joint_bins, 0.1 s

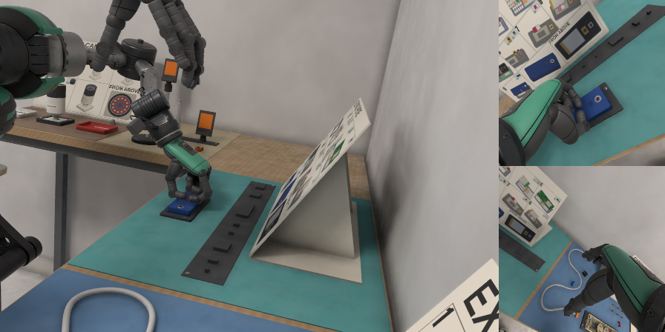R joints 117 55 -67 112 -98 100 -127, 477 -189 308, 0 0 -100, 100 0 0, 96, tips 15 -12 123, 21 106 124, 4 106 125, -13 107 122, -28 104 102. L joints 104 63 -107 131 46 -64 75, 468 153 7, 2 -1 -100, -99 10 -2, 0, tips 17 -36 101, 19 -57 102, 7 -44 66, -9 -40 59, -21 -40 53. Torso joints 208. Base. Camera 666 -714 359, -9 96 -27, 98 13 14

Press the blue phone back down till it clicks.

128 129 128 129 128 128 129 255 128 128 128 128 128 128 128 128 128 128 128 128 128 128 128 130 129 130 130 131 126 127 24 128 128 128 128 127 128 128 128 129 128 128 128 128 128 128 128 128 128 128
